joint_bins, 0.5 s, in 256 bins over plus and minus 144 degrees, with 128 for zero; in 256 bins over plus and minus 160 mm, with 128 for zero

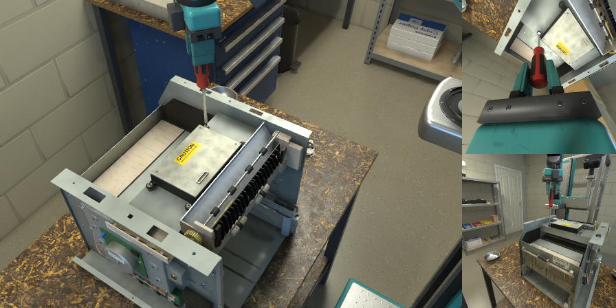R joints -28 33 80 0 67 156, 687 147 500, 0 0 -100, -79 61 0, 27. Torso joints 904. Camera 278 664 941, 38 -57 -73, -83 -55 0

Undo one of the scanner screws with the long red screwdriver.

128 128 129 128 127 129 46 128
